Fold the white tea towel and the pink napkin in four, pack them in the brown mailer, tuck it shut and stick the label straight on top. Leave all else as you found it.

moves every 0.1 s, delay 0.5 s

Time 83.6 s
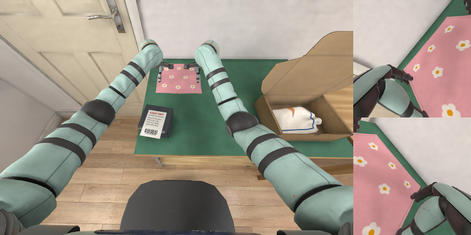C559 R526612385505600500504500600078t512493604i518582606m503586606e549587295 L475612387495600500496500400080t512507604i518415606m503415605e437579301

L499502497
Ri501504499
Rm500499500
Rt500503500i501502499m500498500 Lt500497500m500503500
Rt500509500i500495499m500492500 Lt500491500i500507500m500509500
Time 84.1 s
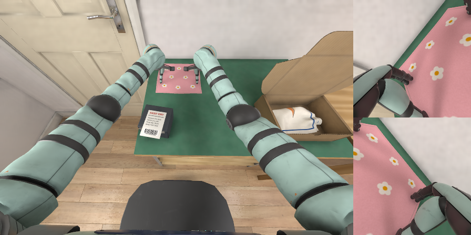C560 R526620390505600499503501600078t512493604i517582606m503586606e548581297 L476620392494600500497500400080t512507604i518415606m503415605e442576302

Rt500513500i500490500m500488500 L499502499t500487500i500510500m500513500
Rt500512500i500488500m500488500 Lt500487500i500511500m500513500
Rt500513500i500487500m501487500 Lt500487500i500512500m500513500
R501503498t501514500i500488500m500488500 Lt500486500i500513500m500512500
Rt501515500i500487500m500488500 L499503498t501485500i500513500m500512500
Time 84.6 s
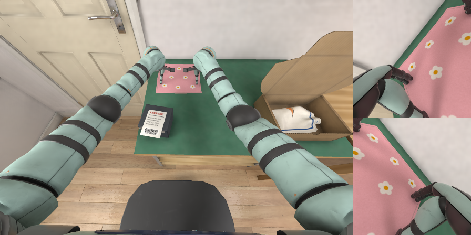C559 R526620391505600501503499600080t512493604i518585606m503586605e548582298 L476620393494600501497501400081t512507604i518414605m503414605e443576303

R501503498t501502500i500487500m500488500 Lt501486500i500513500m500512500
Ri500488500m500488500 Lt501499500i500512500m500512500
R500503499i500501500m500488500 Li500512500m500512500
Rm500488500 L499503498t501500500i500501500m500509500
Rt501513499i500492499m500499499 Lt501486499i500507499m500502499
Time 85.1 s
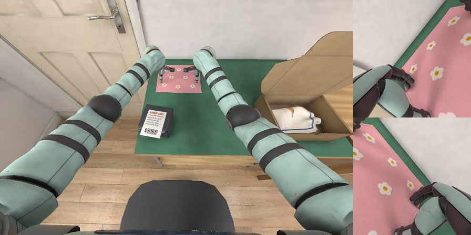C559 R526620391505600500503500600056t512506604i518574605m503573605e548581298 L476620393494600501497501400056t512495604i518425605m503428605e443576303

Rt502527495i500483497m500497497 Lt502473494i500516496m500504497
R501502498t503536490i500475494m501495496 Lt503464489i500523494m501508496
R501502498t503530490i499477494m501492497 L499502499t503468489i500520494m501509497
Rt502518493i499483495m500491498 Lt502482493i499515496m500508498
Rt501510497m500492499 Li499510498m500507499
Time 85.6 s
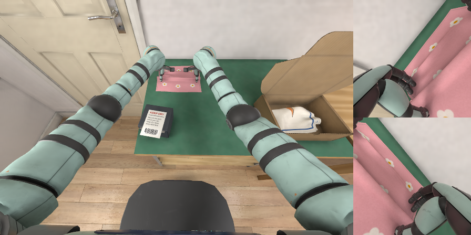C559 R526620391505600501503499600041t512508604i517568605m503555605e548581298 L476620393495600501497501400039t512491604i517433606m503444605e443576303

Rt501511496i500488497m500492499 Lt501489496i499512497m500507499
Rt502513494i500486495m500491498 Lt502487495i500513496m500507499
Rt502514493i500484494m500490497 Lt502486494i500515495m500508498
Rt501513494i500485494 Lm500508497
R500499497t501511496i499487496m501492498 L499499497499500500500t501489495i499513495m501507498
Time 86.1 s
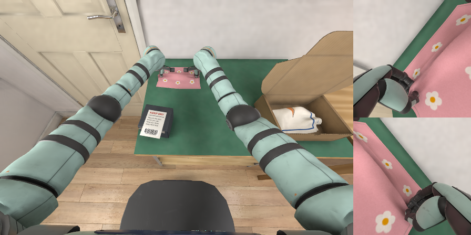C560 R526620391505600500503500600000t514538598i517550602m504549602e548581297 L476620392494600500497500400000t514461598i518451602m504451602e443576302

R500497497t500510497i499488496 L499497497t500490496i498512495
Rt500509497 L499497497t500492497i498511496m501505499
Li498510496
Rt500509497i499489496m500494498 Lt500493498
Rt500508497i499490496 Li498510497
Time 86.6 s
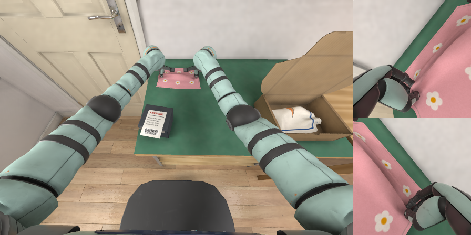C559 R526620391505600500503500600000t515538600i518549604m503545604e548581298 L476620392494600501497501400000t515461600i519451604m503456603e443576303

Lt500493498i498509497
hold
Ri499490497 Li499510496
hold
hold
hold
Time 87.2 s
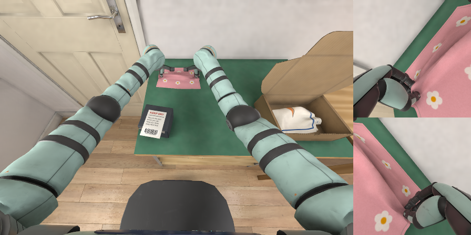C559 R526619390505600500503500600000t515537602i518548605m503542605e548582297 L475619392494600500497500400000t515462601i518452605m504456605e442576302

Lt500493498
R500494497 L499493498
R499480496 L499479496500500499500
R497467494500500501500 L497467494500500498500t500493497m500506498
R495461492500500502500t500507498 L494461491500500498500
R491461489 L491461489500500498500
R502505499t499495503i500499501m500500502 L501505499500500500500m500506497
R506522504500500499500t499497503i500497501m500499502 L505522504
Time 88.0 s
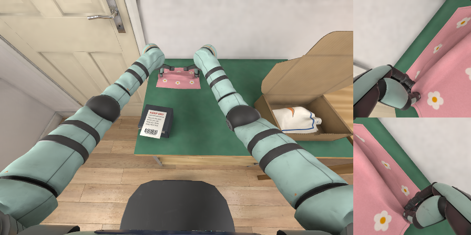C560 R526618390505600499503500600000t515537602i518547605m503539603e548582297 L475617391495600500497499400000t514462602i518452605m504456605e442576302

Rm500503501
Rt499501501m500503500
Rt500504499i499493498m500501500
Rt500509496i499490496m500498499
Rt501511495i499489496
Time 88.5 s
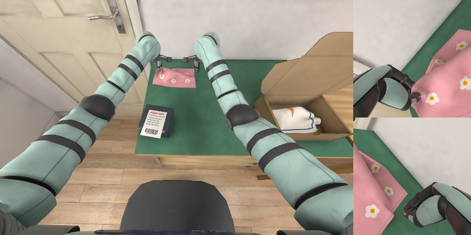C559 R525609389504600499503501600000t514537603i518546606m503539604e548581298 L474609390497600500497500400000t514463602i518453605m504457605e438576303

R501501499t501512495i499489496m500497498 L501502499
R502503499t502513494i498488495m501497498 L502503499500500501500
R502503499t501508497i498492497m501499499 L502503498
R500498498i497493497 L501499497
R496483495501500501500t501509496i497492496m500498499 L497483494
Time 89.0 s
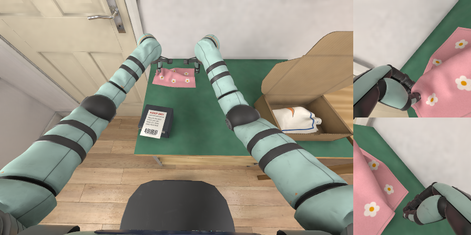C559 R525609389504600500503500600000t513537604i518543606m503540604e548581297 L474609390497600500497500400000t514463602i518453605m504457605e439576302

R492468491 L492468491501500498500
R488462487500500502500t502513494i498489495m500496498e495492503 L487463487
R484464485e499491504 L483465484500500498500
R479471483500499502500t502512495e500492504 L479471482499500498500
R475479481i496491496e499495503 L474478480499499498500
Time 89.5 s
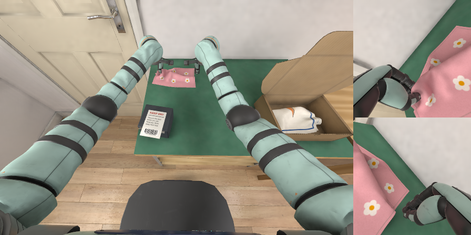C560 R525609388504600500503500600000t513538603i519542605m504540604e548582297 L475610390496600500497500400000t514463602i518453605m504457605e439576302

R472487479499500501500t501509496i496493497m500498499e498496502 L471486479
R471494479t501508497e498497501 L470494480
R476497483t502511495i497490495m500497498e499496501 L476497483
R484498488i497489495e500496502 L484499487
R493499493e501497502 L492499493
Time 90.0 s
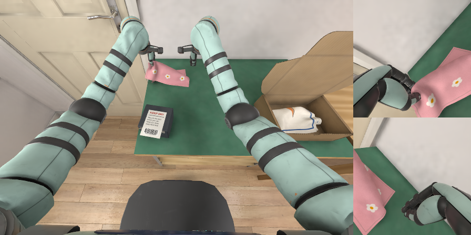C559 R516593382500600501502499600000t513539603i521540605m504539604e547580298 L466593383500600501498501400000t514463602i518453605m504457605e430578301

hold
hold
R501498499
hold
hold
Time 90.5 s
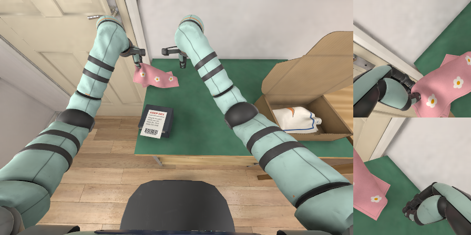C559 R504590373500600501502499600000t511540603i518541605m503540604e546579298 L454590374500600501498501400000t514463602i518453605m504457605e419583296

L501498499
L502498500
hold
hold
hold
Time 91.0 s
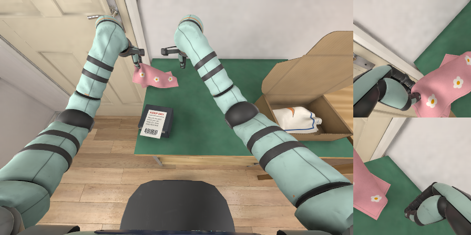C559 R504590373500600500502500600000t511539603i515543606m503540604e546579298 L453590374500600500498500400000t514463602i518453605m504457605e419583296

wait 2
R497504505499496506500e507495503
R493509510498492512500t503506498i502491497m500501500e513492505
R492510511498490514500t502491501i502504500m500510501e514492505
R492510511498491514500t502478502i502521501m500520502e511492504
R493510511498491514500t502475502i501522500m500524502e505494503
R493510511499491515500t501480501m501517501e499495502
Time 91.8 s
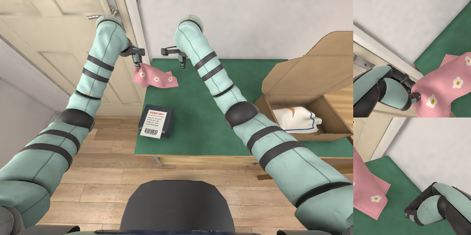C560 R504590373500600500502500600000t511539603i515543606m503540604e546579298 L454590374500600500498500400000t514463602i518453605m504457605e419583296

R492511511499491515500i501508499m501510500e494494503
R491511511498491514500m500504499
R492511510498491514500
R492512508499492513500 L500498499
R489518503500495508500
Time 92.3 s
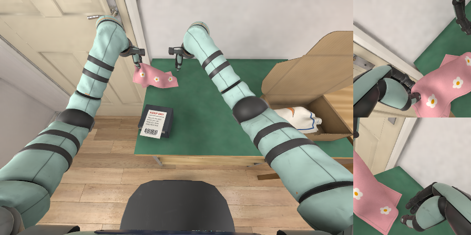C560 R498597380477597493485503599022t513523605i517558607m503557606e552575300 L454590374500600500498500400000t514463602i518453605m504457605e419583296

R486522498501499503500
R488519495
R492514493
R496507493
R500501495500500500500
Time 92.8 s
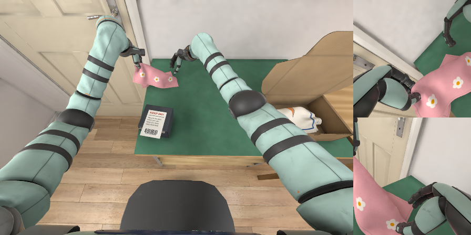C559 R493604386455588484468501595042t513512605i518566606m503566605e546569302 L454591374500600500498500400000t514463602i518453605m504457605e419583296

hold
hold
Rt500504500i500496500m500497500
R502498493t500510500i500491500m500492500
Rt500513500i500487500m500488500
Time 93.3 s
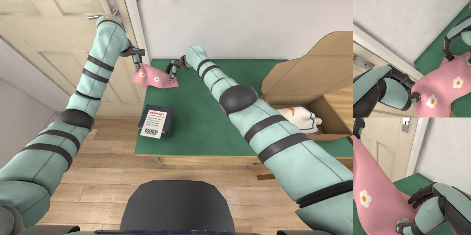C559 R487614386453587484467500594042t513512605i518566606m503567605e539565302 L454591374500600500498500400000t514463602i518453605m504457605e419583296

Rt500512500i500488500m500488500
Rt500504500i500493500m500495500
Rt500503500m500495500
Rt500503499i500496499m500499500
Rt500509497i499492497m500497499
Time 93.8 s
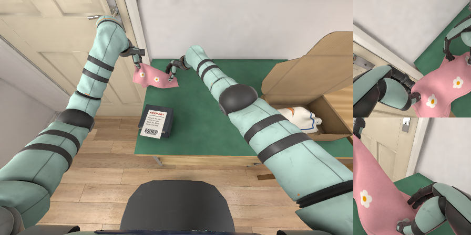C559 R487614385453587483467500594035t513516605i518563606m503564605e539567301 L454591374500600500498500400000t514463602i518453605m504457605e419583296

Rt501515495i499488496m500495498
Rt501514495
hold
R501497496500501500500i500493497m501498499
Rt501510496m501498499
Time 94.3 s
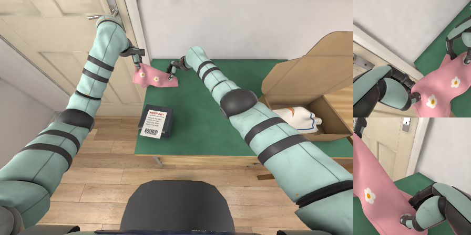C559 R487614385453587483467500594012t513527604i518550605m503552605e540568301 L454591374500600500498500400000t514463602i518453605m504457605e419583296

hold
hold
Ri499492497
Rm500498500
hold
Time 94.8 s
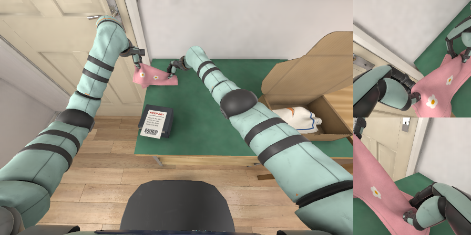C559 R487614385453587484468500595001t513533602i518545604m504548604e540568301 L454591374500600500498500400000t514463602i518453605m504457605e419583296

Rt501510497
Rt501511496m500498499
Ri499491497
Rm500498499
hold
Rt502511496
Rm500498499
R502496496
R505487492501503498500t502512496 L500495496500497500500
R508478487501506496500i499490496 L500491493500494499500
R510473483501508495500m500498500 L501489491500492499500e501497502
R510470482502508494500m500497500 L501488491500491499500
R509470482502508493500t502512495e516505499 L500488490500493498500
R508470482501508493500i499489496 L500488488500495498500
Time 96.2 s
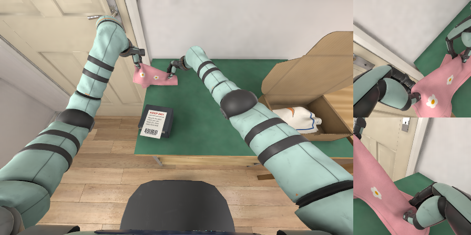C559 R487614385453587484468500595000t512534603i518545605m504546603e541569301 L454591374500600500498500400000t514463602i518453605m504457605e419583296

R506471480500506494500t502513495 L500489488500499499500
R504471479500505495500m500497499 L500489488500503499500
R503472478500505495500 L500489487500504499500
R503472477500504494500i499489496 L500489486500504499500
R503472477500504494500t502514495 L500490486499505499500
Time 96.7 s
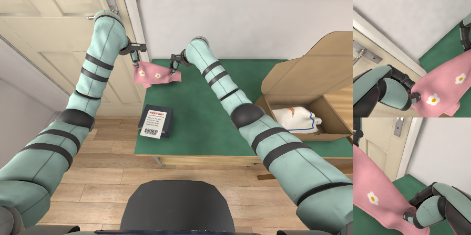C559 R491600378461592493482499598000t512534603i518545605m504545604e553581298 L453586371503600501512500401000t514463602i518453605m504457605e419583296

R503472477500505494500i498489495 L500490486499505499500
R502474476499505494500 L500490484500505499500
R501476475499504494500i498488495m500496498 L500491481500504499500
R500479477500503495500 L500493481500503500500
R500483480500502496500 L501495483500503500500
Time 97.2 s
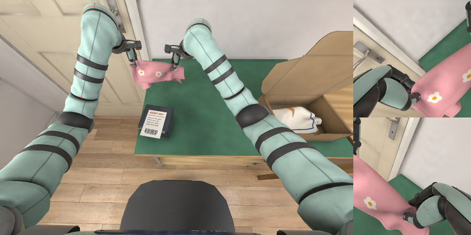C559 R494586367470595498492499600000t512534603i518544605m504545604e556581298 L453581364505600501508501400000t514463602i518453605m504457605e418584295

R500489487499501497500t502514494 L501497489499502500500
hold
hold
L501498499
R501498498
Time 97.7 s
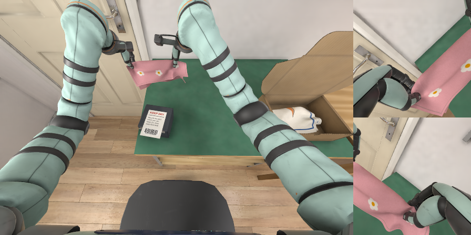C559 R495573355479598501501499600000t512534604i519544606m504545604e553578299 L453577356507600501500501400000t514463602i518453605m504457605e414585293

hold
L501497498
hold
hold
hold
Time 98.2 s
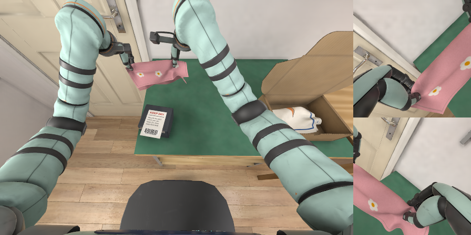C559 R495571352482598500502500600000t512534604i519543606m504544604e551577300 L453576353507600500498500400000t514463602i518453605m504457605e412584293

hold
hold
hold
hold
hold
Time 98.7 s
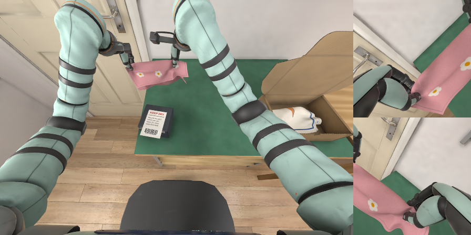C559 R495571352482598500502500600000t512534604i519543606m504544604e551577300 L453576353507600500498500400000t514463602i518453605m504457605e412584293

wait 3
R500507493500500499500e507501500 L500502493
R499515488500500497500e513503500 L500506488e493505494
R499518487500500497500e509506498 L501507487e487502493
R500518488500500497500 L501507488e489503492
R500518488499500497500 L500508487
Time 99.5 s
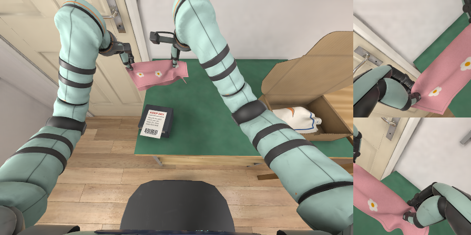C559 R495571352482598500502500600000t512534604i519543606m504544604e551577300 L453576353507600500498500400000t514463602i518453605m504457605e412584293

R499518488499500497500 L500508487
R499518487500500497500 L500508488
R499518488500500497500 L500507489500500500500
R500518494500500498500 L501508493501500500500
R500518500500500498500 L501510499
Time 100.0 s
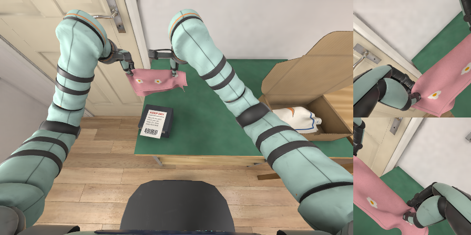C559 R495579347487599501502499600000t512534604i519543606m504544604e555580299 L453580348507600500498500400000t514463602i518453605m504457605e408586290

R501515508501500499500 L501510508501500500500
R501512515502500500500 L501510515502500500500e513512498
R501510517503500500500e501501500 L501510518502500500500e513510499
R502510517503500500500e500501500 L501510518502500500500
R501511517503500500500 L501510517503500500500
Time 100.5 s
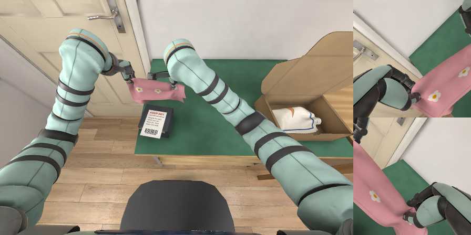C559 R494591342492600500502500600000t512534604i519543606m504544604e556586295 L453586343507600501498501400000t514463602i518453605m504457605e405590285

R501511516503500500500 L501510517504500500500
R501512515503500500500 L501510517504500500500
R502512514503500501500 L501510515
R501510503501500501500 L501508503
R501508491498500500500 L501505489499500500500
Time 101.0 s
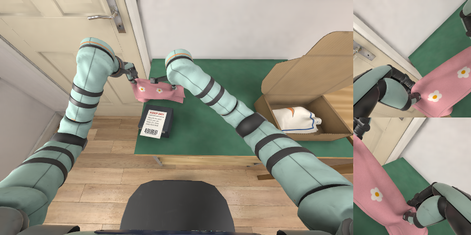C559 R494599350493600503502497600000t512534604i519543606m504544604e557587295 L453592351507600503498503400000t514463602i518453605m504457605e410595284

R500504484497500500500 L500501481497500500500
R500501481497500501500 L500499478497500500500
R500500482496500500500 L500499478496500500500
R500500485496500500500 L501498481496500500500
R501499491 L500498489
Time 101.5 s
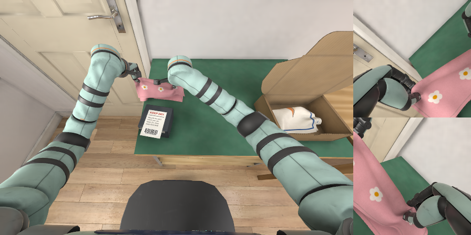C559 R494606357493600507502493600000t512534604i519543606m504544604e558587294 L453599359507600507498507400000t514463602i518453605m504457605e411597283

hold
hold
hold
L501498499
hold
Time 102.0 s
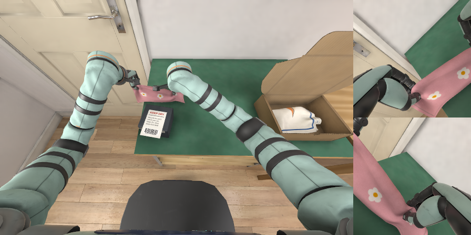C559 R494608349493600501502499600000t512534604i519543606m504544604e558592292 L453599348507600501498501400000t514463602i518453605m504457605e409599280

L501499499
hold
hold
hold
hold
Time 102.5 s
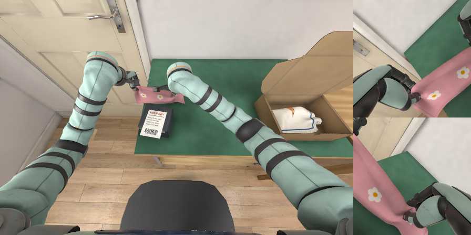C559 R494608348493600500502500600000t512534604i519543606m504544604e558592292 L453600348507600500498500400000t514463602i518453605m504457605e409599280

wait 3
R500504503 L501504507
R500509506 L501510515
R500509506499499500500 L501514517499500501500
R501507506498499500500 L501515516498500500500
R501505505498500500500 L501514515498500500500
